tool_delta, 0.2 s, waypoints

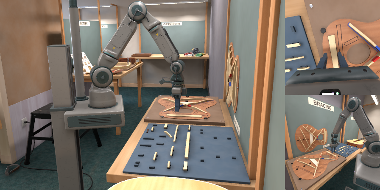R 179 414 1362, 0 100 0, 27 0 96, 34. Base. Camera 482, -1 24 97, 100 3 0

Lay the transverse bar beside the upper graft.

R495483481500500516500 B500500500
